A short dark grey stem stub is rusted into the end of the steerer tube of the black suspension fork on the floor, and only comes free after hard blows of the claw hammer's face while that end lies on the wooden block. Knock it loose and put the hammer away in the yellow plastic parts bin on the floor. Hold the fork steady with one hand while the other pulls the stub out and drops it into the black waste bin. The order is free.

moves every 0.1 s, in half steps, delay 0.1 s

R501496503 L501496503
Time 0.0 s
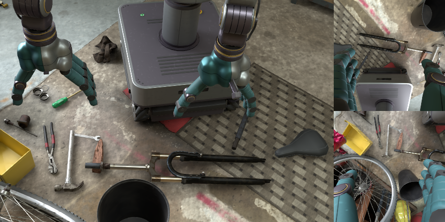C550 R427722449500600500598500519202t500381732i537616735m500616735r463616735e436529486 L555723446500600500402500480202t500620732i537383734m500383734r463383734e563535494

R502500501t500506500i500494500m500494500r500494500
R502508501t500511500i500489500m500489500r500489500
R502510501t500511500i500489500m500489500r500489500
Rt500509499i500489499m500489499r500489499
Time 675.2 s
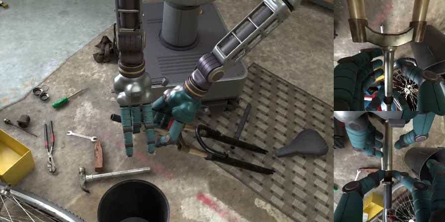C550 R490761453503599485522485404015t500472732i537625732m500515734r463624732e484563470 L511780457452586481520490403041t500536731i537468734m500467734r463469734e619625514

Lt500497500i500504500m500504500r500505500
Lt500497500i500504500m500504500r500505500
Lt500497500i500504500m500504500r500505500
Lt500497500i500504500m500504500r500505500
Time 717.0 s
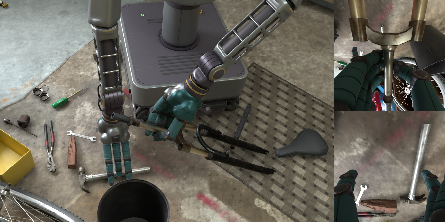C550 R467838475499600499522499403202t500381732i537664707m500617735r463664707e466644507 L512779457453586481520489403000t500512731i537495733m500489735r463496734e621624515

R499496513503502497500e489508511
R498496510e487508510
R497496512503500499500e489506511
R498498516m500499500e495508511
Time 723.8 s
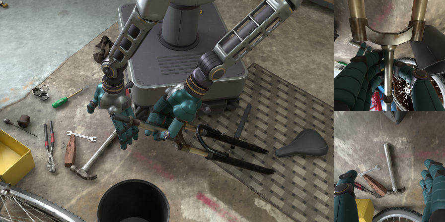C550 R461817494490599497577506436202t500380732i537618735m500617735r463618734e510627492 L512779457453586481519489402000t500512731i537495733m500489735r463496734e620624514

Rt500510500i500490500m500490500r500490500
Rt500511500i500489500m500489500r500487500
Rt500510500i500489500m500490500r500489500 Lt500483492
Rt500508500i500489500m500490500r500489500 Lm500512496
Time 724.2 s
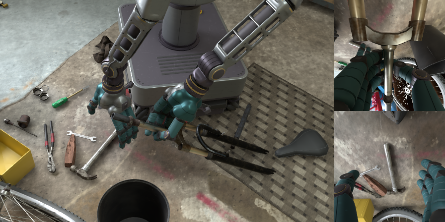C550 R461817494490599497577506436190t500389732i537608735m500607735r463607735e510627492 L512779457453586481519489402000t500512731i537495733m500489735r463496734e620624514

Rt500507500i500489500m500490500r500488500
Rt500506499i500490499m500490499r500489499
Rt500507499i500490499m500490499r500489499
Rt500507499i500489499m500490499r500488500
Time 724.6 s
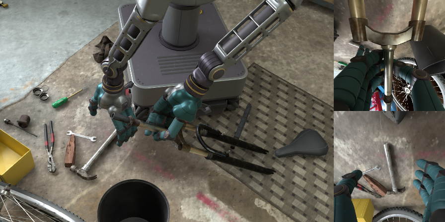C550 R461817494490599497577506436169t500398733i537594735m500595735r463593735e510627492 L512779457453586481519489402000t500512731i537495733m500489735r463496734e620624514

Rt500509500i500488500m500488500r500487501
Rt500509500i500487500m500487500r500486500
Rt500510500i500487500m500487500r500488500
Rt500510500i500487500m500488500r500488500
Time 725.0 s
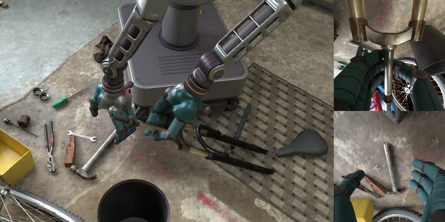C550 R461817494490599497577506436146t500407732i537580734m500581734r463578735e510627492 L512779457453586481519489402000t500512731i537495733m500489735r463496734e620624514

Rt500510500i500487500m500487500r500487500
Rt500511500i500487500m500487500r500488500
Rt500512500i500488500m500488500r500488500
Rt500512500i500488500m500488500r500488500
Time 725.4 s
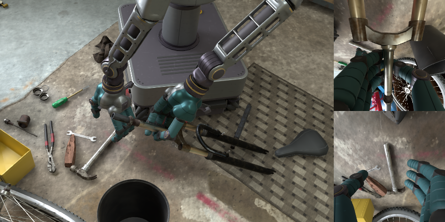C550 R461817494490599497577506436120t500418732i537564734m500566734r463563734e510627492 L512779457453586481519489402000t500512731i537495733m500489735r463496734e620624514

Rt500512500i500488500m500488500r500488500
Rt500511500i500488500m500488500r500488500
Rt500512500i500489500m500488500r500488500
Rt500512500i500489500m500488500r500488500
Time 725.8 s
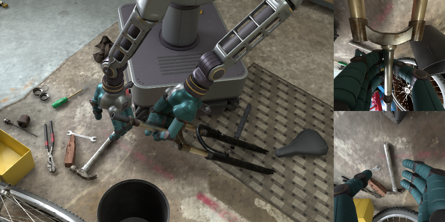C550 R461817494490599497577506436092t500431732i537550734m500551734r463549734e510627492 L512779457453586481519489402000t500512731i537495733m500489735r463496734e620624514

Rt500512500i500489500m500488500r500488500
Rt500512500i500489500m500488500r500495500
Rt500512500i500496500m500495500r500495500
Rt500512500i500496500m500496500r500497500
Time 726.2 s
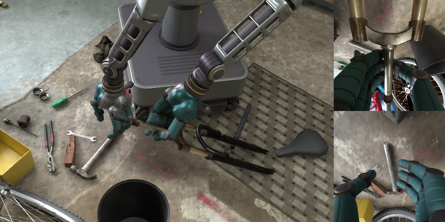C550 R461817494490599497577506436065t500444732i537537734m500537734r463536734e510627492 L512779457453586481519489402000t500512731i537495733m500489735r463496734e620624514

Rt500512500m500498500
Rt500513500
Rt500503499r500498500
Rt500501500i500501500r500500501
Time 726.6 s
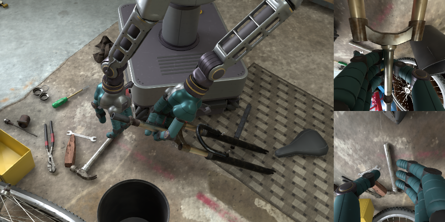C550 R461817494490599497577506436047t500458732i537534734m500533734r463533734e510627492 L512779457453586481519489402000t500512731i537495733m500489735r463496734e620624514

Rt500504500i500499500r500499500
Rt500507499i500498500m500498500r500498500
Rt500501500i500501500m500500501r500500499
Rt500501500i500501500m500501500
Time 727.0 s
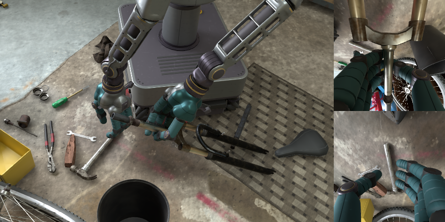C550 R461817494490599497577506436042t500462732i537533734m500533734r463532735e510627492 L512779457453586481519489402000t500512731i537495733m500489735r463496734e620624514

Rt500501500i500500501m500501500r500501500
hold
Ri500499500
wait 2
R510508506499496497500e488508504
R513510505e485510505
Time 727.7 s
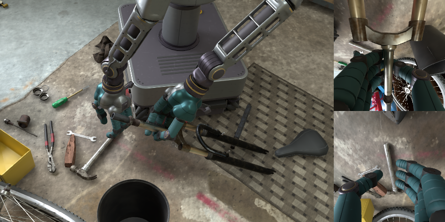C550 R461817494490599497577506436040t500464731i537532734m500533735r463533734e510627492 L512779457453586481519489402000t500512731i537495733m500489735r463496734e620624514

R508506506498498499500e490508504
Re497502501
hold
hold
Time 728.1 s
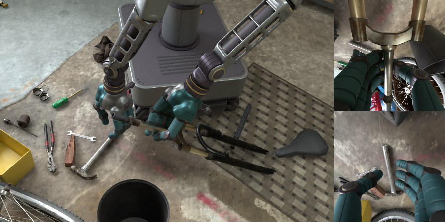C550 R463819495491600496578505438040t500464731i537532734m500533735r463533734e509628493 L512779457452586481519489402000t500512731i537495733m500489735r463496734e620624515

hold
R487492490498500495500m500499500e454492486
R475488481497498490500t500503500i500498500m500498500r500498500e411482474
R463486474498498488500t500501500i500499500m500499500r500499500e374474470
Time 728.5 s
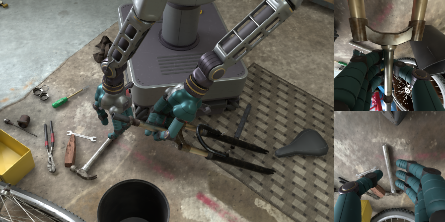C550 R461819493492600495578503438040t500465731i537533734m500533734r463533734e507628492 L512779457452586481519489402000t500512731i537495733m500489735r463496734e620624514

R464486472498504488500t500503500i500498500m500499500r500498500e360472477
R474488479497528490500t500499500i500501500r500500501
R489492491499556493500r500500501
R501494498499584493500i500501500r500501500
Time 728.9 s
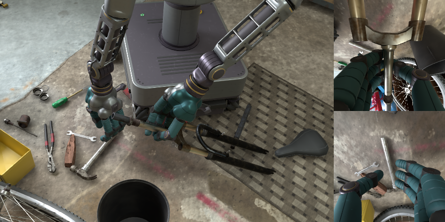C550 R456817489499600495571497429037t500466731i537531734m500532734r463532735e485623488 L512779457453586481519489403000t500512731i537495733m500489735r463496734e620624515

R501494498499602493500r500500499
R500494500499610493500
R502496501499612493500
R502496501499612493500
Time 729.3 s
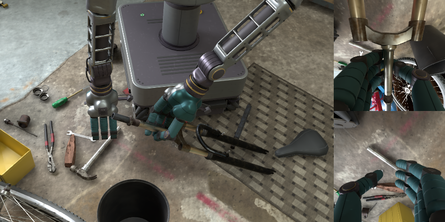C550 R455817489498600495506495400038t500465732i537532734m500531734r463532734e470620488 L512779457453586481519489402000t500512731i537495733m500489735r463496734e620624515

R502496501499610491500
R502496501499610493500
R500496500499610493500
R502496501499610493500
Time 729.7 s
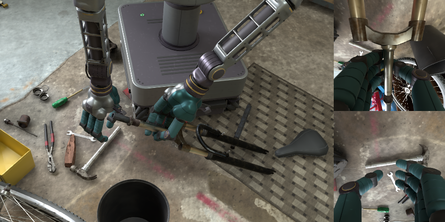C550 R455817489498600495431495427038t500465732i537532734m500531734r463532734e459619490 L512779457453586481519489402000t500512731i537495733m500489735r463496734e620624515

R500496500497608492500
R500496500497604492500
R499496502498594495500
R500496500500560496500e481504510
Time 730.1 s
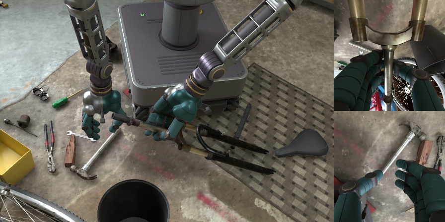C550 R455817489499600495400499497038t500465732i537532734m500531734r463532734e450619493 L512779457452586481519489402000t500512731i537495733m500489735r463496734e620624515

R502496501499522497500
hold
hold
hold
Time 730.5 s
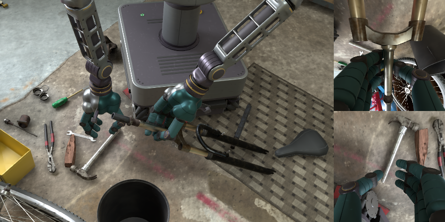C550 R455817489499600495401500515038t500465732i537532734m500531734r463532734e447619494 L512779457453586481519489402000t500512731i537495733m500489735r463496734e621624514

R507500509500506500500
R514506519500516500500
R521512532498526499500
R523514538498532499500
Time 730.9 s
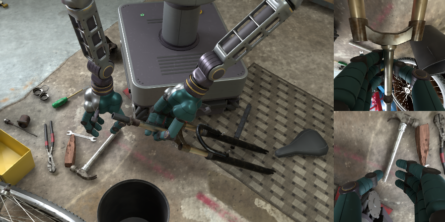C550 R457818491499600495402500522038t500465732i537532734m500531734r463532734e447620495 L512779457452586481519489402000t500512731i537495733m500489735r463496734e621624514

R525516540499534497500
R523516533499532497500
R518522529498526499500
R513530521498518499500
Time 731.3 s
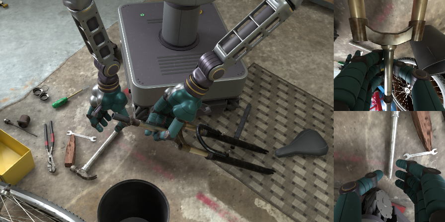C550 R462822499499600495410501544038t500465732i537532734m500531734r463532734e444625500 L512779457453586481519489402000t500512731i537495733m500489735r463496734e621624514

R506534511
R503532503
R502518501500500500500
hold
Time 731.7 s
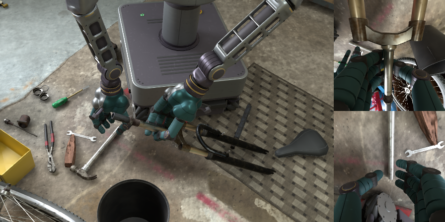C550 R463830501500600495413502549038t500465732i537532734m500531734r463532734e445632504 L512779457453586481519489402000t500512731i537495733m500489735r463496734e621624514

hold
hold
hold
R496514505500500500500
R493534508503500499500t500503500i500498500m500498500r500499500
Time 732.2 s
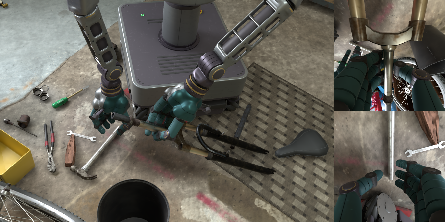C550 R463830501499600495413502549038t500465732i537532734m500531734r463532734e446633505 L512779457453586481519489402000t500512731i537495733m500489735r463496734e621624514

R492544510t500501500i500499500m500499500r500500501
R495538502t500503500i500498500m500498500r500499500
R497530503499498502500t500500501i500499500m500501500
R500520500
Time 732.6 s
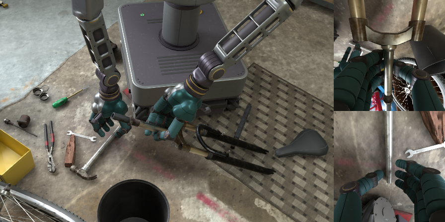C550 R462838502501600497413502549035t500467731i537531734m500530734r463532735e451641509 L512779457453586481519489403000t500512731i537495733m500489735r463496734e621624514

R500508500499500502500t500499500m500501500
Ri500501500
hold
hold
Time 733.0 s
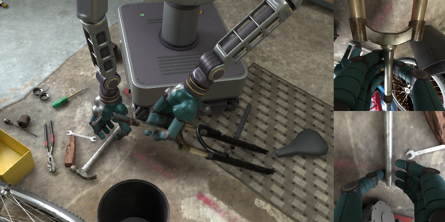C550 R462842502500600497413502549036t500466732i537530734m500531734r463531734e454644511 L512779457453586481519489402000t500512731i537495733m500489735r463496734e621624514

hold
R500498500
R500500500
R500502500
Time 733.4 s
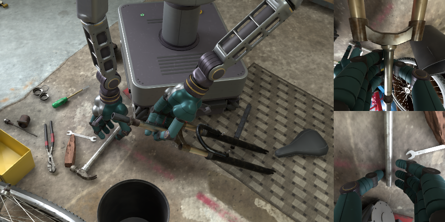C550 R462842502500600497413502549036t500466732i537531734m500531734r463531734e454644511 L512779457453586481519489402000t500512731i537495733m500489735r463496734e621624514

R500502500
R500502500
R500502500
hold
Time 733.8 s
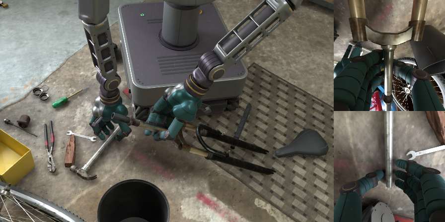C550 R462843502500600497413502549036t500466732i537531734m500531734r463531734e456645512 L512779457453586481519489402000t500512731i537495733m500489735r463496734e621624514

R499500502
R500496500 L499496502500500500500
hold
L501492503
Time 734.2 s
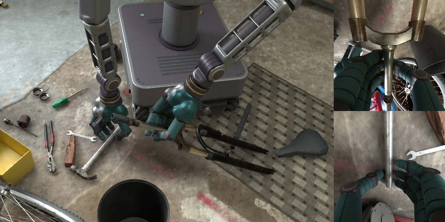C550 R462844502500600497413502549036t500466732i537531734m500531734r463531734e456646512 L512779457453586481519489402000t500512731i537495733m500489735r463496734e620624514

R499496502 Li500507497r500508497
hold
hold
R500496500499500502500t500505500i500496500m500496500r500496500 Lr500508496
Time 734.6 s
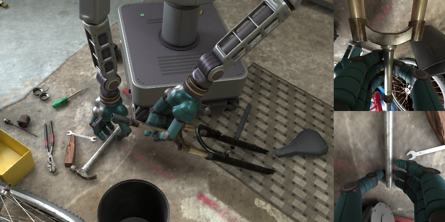C550 R462844502500600497413502549036t500466732i537531734m500531734r463531734e456646512 L512780457453586481519489402000t500512731i537495733m500489735r463496734e620624514

hold
Ri500496500m500495500
Rt500504500i500495500m500495500r500496500
Rt500504500m500496500r500496500
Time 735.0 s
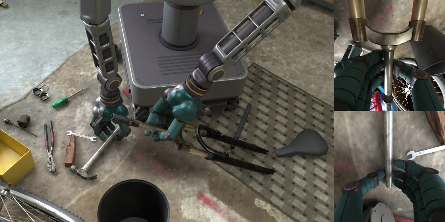C550 R462844502499600497413501549027t500471732i537527734m500527734r463527734e457646512 L512780457453586481519489402000t500512731i537496733m500489735r463496734e620625514

Rt500504500i500496500m500495500
Rt500504500i500495500m500495500r500496500 Li500506497
Rt500504500r500496500
Rt500499500i500495500m500495500r500496500
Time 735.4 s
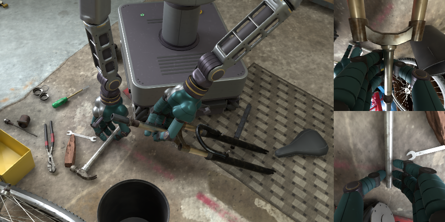C550 R462844502499600497413501549019t500474732i537522734m500521735r463523734e457646511 L512780457453586481519489402000t500512731i537496733m500489735r463496734e620625514

Ri500495500m500501500r500496500
Rt500501500i500499500m500499500r500501500
Rt500510497i500498499m500497499r500498499
Rt500517494i500495497m500492497r500495498
Rt500521492i500491496m500490496r500491497 Lr500509496
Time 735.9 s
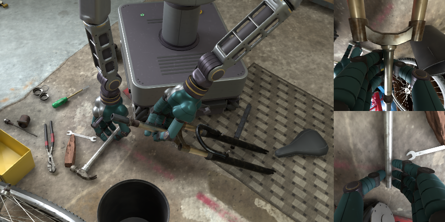C550 R462844502499600497413501549018t500474732i537520735m500520735r463521734e457645511 L512780457453586481519489402000t500512731i537496733m500489735r463496734e620625514

Rt500518492m500489496
Rt500513495i500493498m500492497r500494498
Rt500503499i500498500m500498500r500498500
Rt500499500i500501500m500501500r500501500
Rt500498500i500502500m500502500r500502500
Rt500498500i500502500m500502500r500503500
Rt500498500i500503500m500503500r500503500
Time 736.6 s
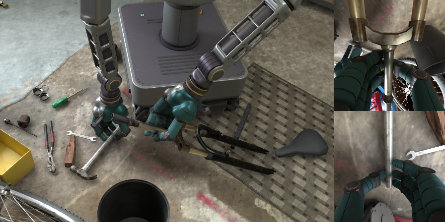C550 R462844502499600497413501549019t500475732i537522735m500522735r463522734e457645511 L512780457453586481519489402000t500512731i537496733m500489735r463496734e620625514

Rt500494500i500506500m500507500r500506500
Rm500506500
Rt500496500r500506500
Ri500502500
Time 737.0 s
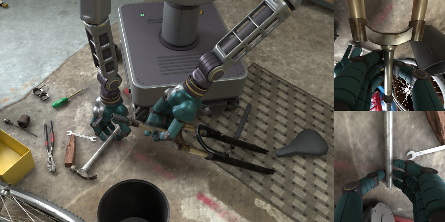C550 R462844502499600497413501549030t500470732i537527735m500528735r463527734e457646511 L512780457453586481519489402000t500512731i537496733m500489735r463496734e620625514

Rr500504501
hold
Rr500502501e494506508
Re487506512
Re483506515
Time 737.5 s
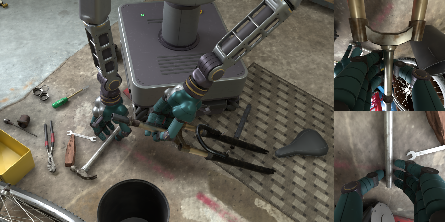C550 R462844502499600497413501549031t500469732i537528735m500528735r463530734e456646512 L512780457453586481519489402000t500512731i537496733m500489735r463496734e620624514

Rr500501501e483508515
Rr500500501e480508518
Re476510521
Rr500499500e472510525
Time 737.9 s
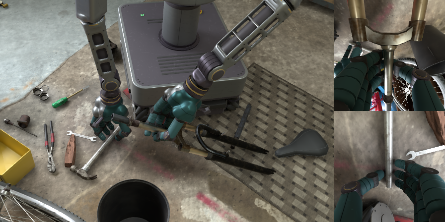C550 R462843502499600497413500549031t500469732i537528735m500529735r463530735e452646514 L512780457453586481519489402000t500512731i537496733m500489735r463496734e620624514

Re470512531
R502498501e469514535
R503498499e467516538
R498498495r500499500e476514531 Li500505498
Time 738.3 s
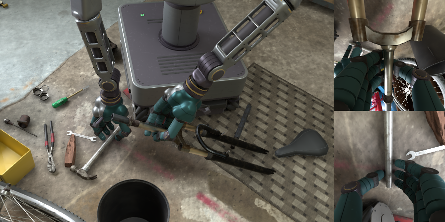C550 R462843502499600497413500549031t500469732i537528735m500529735r463530735e446647519 L512780457453586481519489402000t500512731i537496733m500489735r463496734e620624514

R487498479500500500500r500498499e505506504
R476498464e528502484
R471498454500502500500e533504483
R475498460
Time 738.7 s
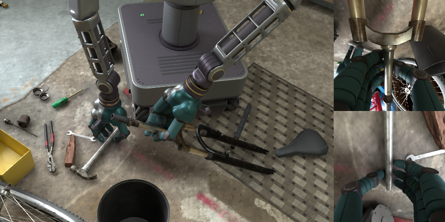C550 R460844498499600498413500549031t500469732i537528735m500528735r463528734e446648520 L512780457453586481519489402000t500512731i537495733m500489735r463496734e620625514

R481498466500500500500
R488500478
R491500485
hold
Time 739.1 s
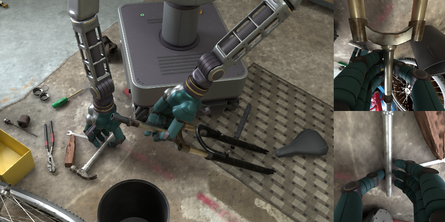C550 R456844492500600499413500549030t500470731i537528735m500528735r463528734e447649521 L512780457453586481519489402000t500512731i537495733m500489735r463496734e620624514

hold
Rt500503501i500495500m500496500r500497501 Lr500509495
Rt500504501m500495500r500496501
Rt500504500i500495500
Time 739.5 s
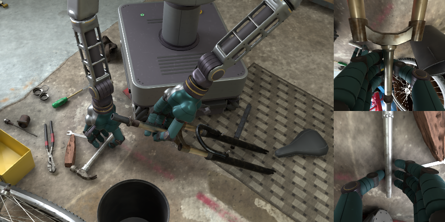C550 R456844491500600499413500549030t500470732i537528735m500528735r463528734e447649521 L512780457453586481519489402000t500512731i537495733m500489735r463496734e620624514

Rt500506500i500495500m500495500r500494500 Lr500509496
Rt500506499i500495500m500495500r500493499
Rt500506499i500495500m500495500
Rt500501499i500495500m500495500r500493499
